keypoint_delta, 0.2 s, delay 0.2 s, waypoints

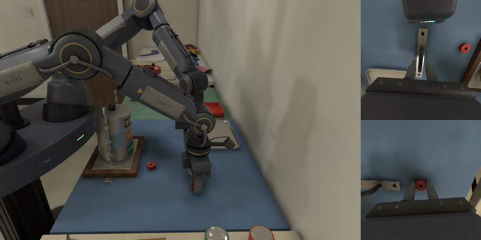R 54 487 530, 0 100 0, 16 0 -99, 28. L 42 436 675, 0 100 0, -100 0 -3, 24. Base. Camera 502, 1 45 89, 100 -1 0

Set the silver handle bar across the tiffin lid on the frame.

R500500499505500473496500528 L500516501500500499500500500 B500500500
